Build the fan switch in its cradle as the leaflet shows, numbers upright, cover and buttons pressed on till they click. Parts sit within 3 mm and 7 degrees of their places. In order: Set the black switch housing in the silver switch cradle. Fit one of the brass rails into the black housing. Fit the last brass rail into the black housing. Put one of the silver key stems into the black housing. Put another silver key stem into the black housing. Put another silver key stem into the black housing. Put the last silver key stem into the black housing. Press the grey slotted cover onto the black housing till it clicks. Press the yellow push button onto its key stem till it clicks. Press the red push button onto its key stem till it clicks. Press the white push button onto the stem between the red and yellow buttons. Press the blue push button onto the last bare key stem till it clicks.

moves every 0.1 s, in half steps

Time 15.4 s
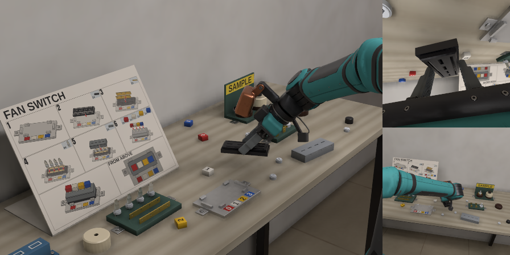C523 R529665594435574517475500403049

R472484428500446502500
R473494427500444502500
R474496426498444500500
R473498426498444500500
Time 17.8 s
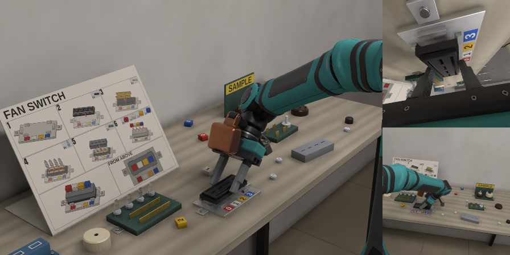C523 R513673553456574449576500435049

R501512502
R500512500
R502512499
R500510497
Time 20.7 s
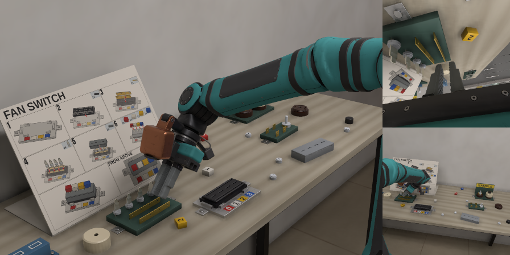C523 R475666532457574448576499435013

R482524489
hold
hold
hold
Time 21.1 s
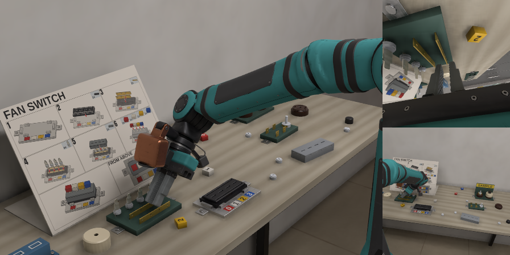C523 R472669531456574448576500435013

hold
R502506499
R503512500503500500500
R503522500
R501524502
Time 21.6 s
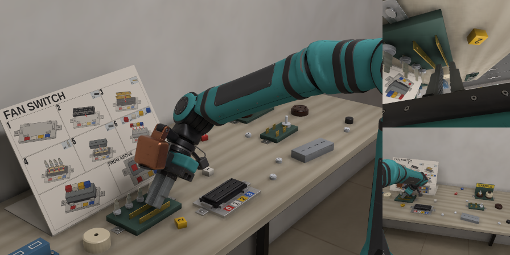C523 R473670531456574449576500435013

R501522502
R500516500
R502510499
hold
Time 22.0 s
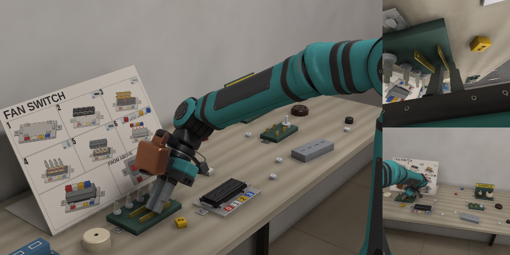C523 R472673531456574449576501435013

hold
R502498499500500500487
hold
hold
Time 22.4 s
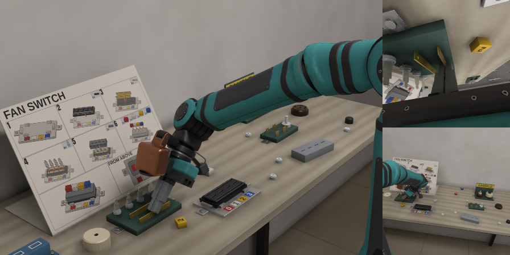C523 R472674531456574449576501435000

hold
R502496499
R502484499
R504468499
R515446505
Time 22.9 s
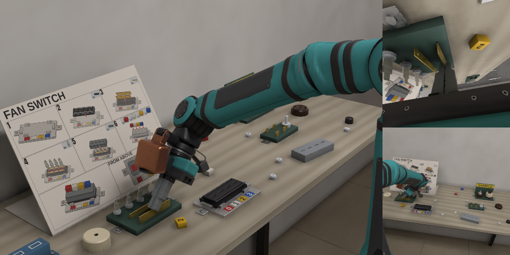C523 R473672531456574449576500435000

R532430512
R563430528
R593438542
R621460552
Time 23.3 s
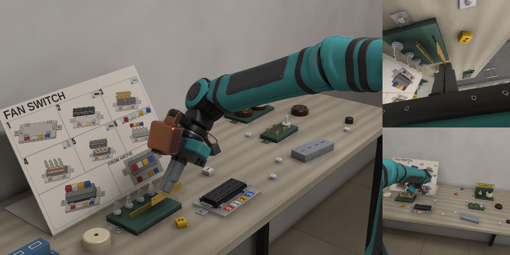C523 R480663534456574449576501435000

R636478560
R643492562
R643502562499500498500
R633514557
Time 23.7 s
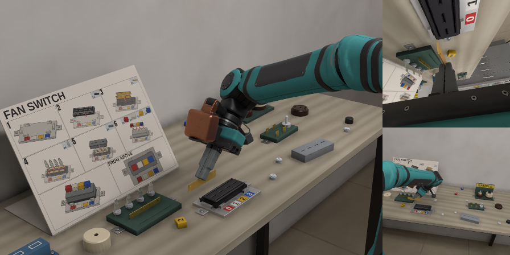C523 R500660543455574449576501435000

R617528550
R585540538
R554546522
R528536511
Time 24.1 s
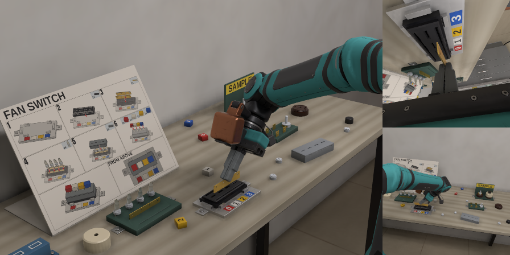C523 R515666550456573449576500435000

R513522502
hold
hold
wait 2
R499502498
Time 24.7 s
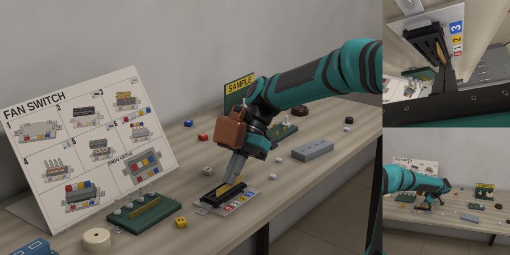C523 R516668551456574449576500435000

R499506498
R499510498
R500512500
R502512499
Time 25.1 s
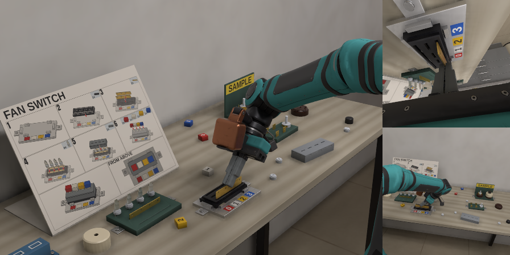C523 R516669551456574449576500435000

R502512499
R502510499
R502508499
hold
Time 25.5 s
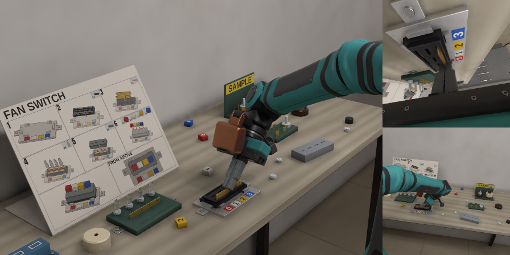C523 R516671551456574449576500435000

R500502497
hold
hold
R500500497500500500512
hold
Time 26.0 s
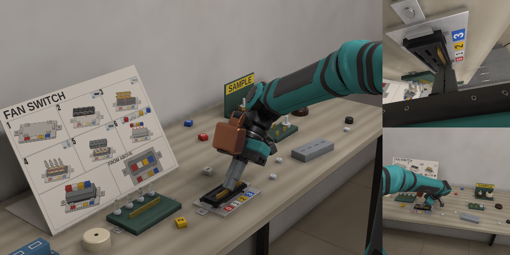C523 R516672551456574449576500435006

hold
hold
R500490500
R499474498
R484458493
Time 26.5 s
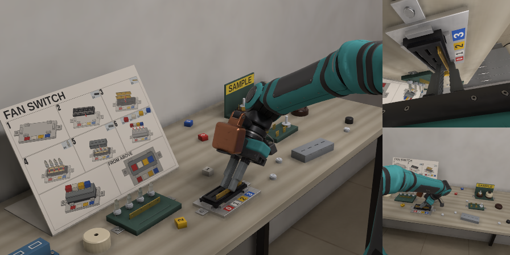C523 R516671551456574449576500435012

R457448484
R423450474
R388462464
R364476458
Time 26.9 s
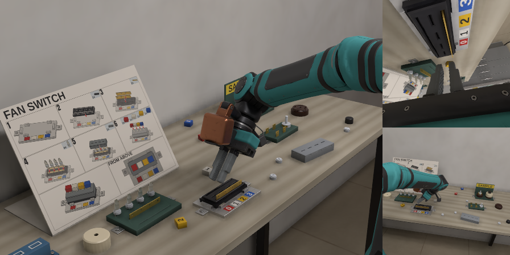C523 R507664548457574449576500435012

R353488454
R346496452500500503500
R346504452
R356518454
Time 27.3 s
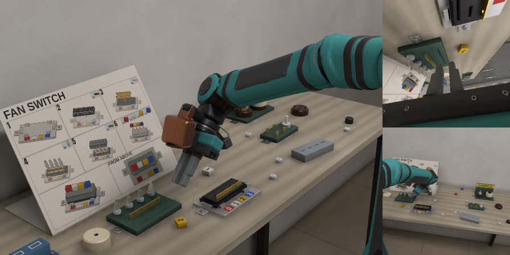C523 R487663542457574449576500435012

R374536460
R406552470
R442558481
R473550489
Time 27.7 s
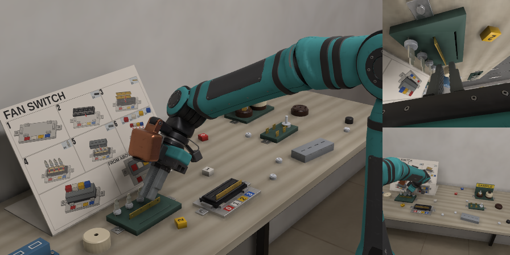C523 R468670537457574449576500435012

hold
R497516497498500501500
hold
R502500499
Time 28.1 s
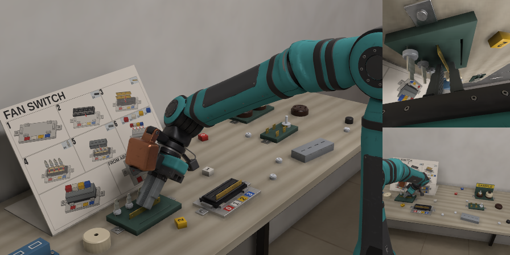C523 R466674536456573448576500435012

hold
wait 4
R501498502
hold
hold
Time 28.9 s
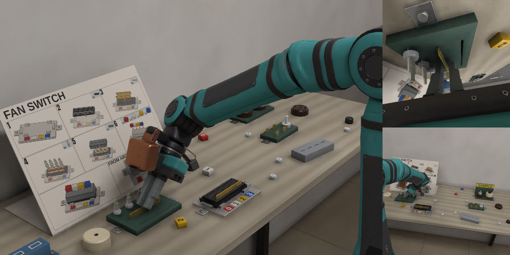C523 R467674536456573448576500435012

R502498499500500500488
hold
hold
hold
R502490499
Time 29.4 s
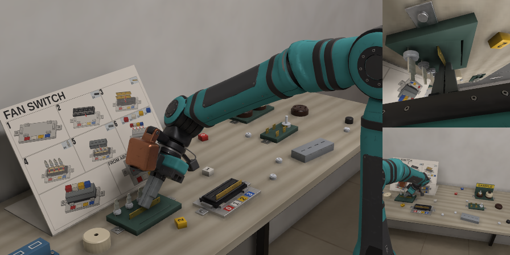C523 R467674536456573448576500435000

R502476499
R508456501
R519436507
R547430518
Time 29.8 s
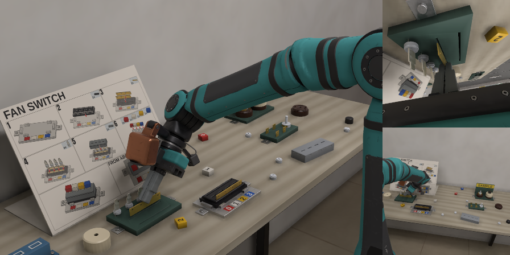C523 R467669537456573448576500435000

R579434535
R610450549
R630468557
R640486562
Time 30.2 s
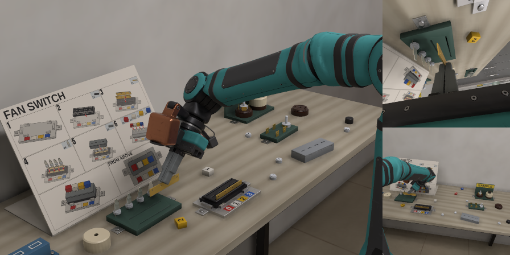C523 R481661543456573448576500435000

R644496561
R638508561
R628522554
R602536542
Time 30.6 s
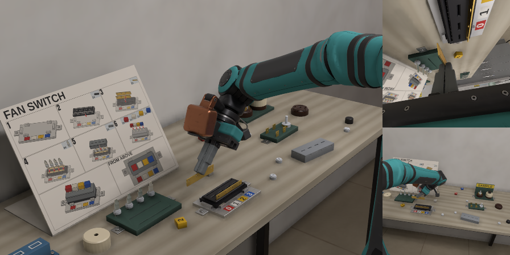C523 R502661552455573448576500435000

R569544528
R539542514502500499500
hold
hold
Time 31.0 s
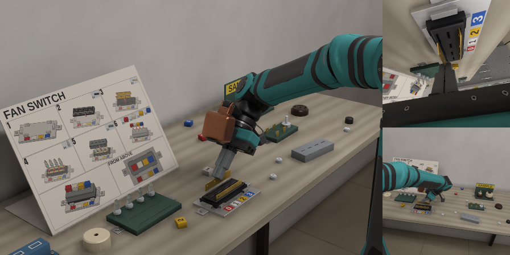C523 R510667556456573448576500435000

hold
R502500499
hold
hold
R500502497
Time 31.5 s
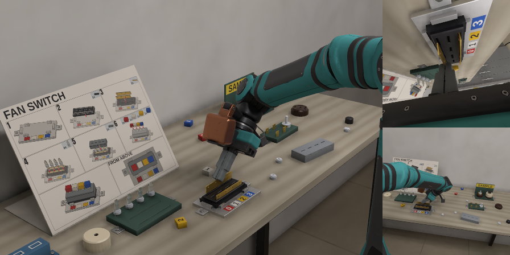C523 R511668556456573449576500435000

R500506497498500501500
R499508498
R500510500
R502512499
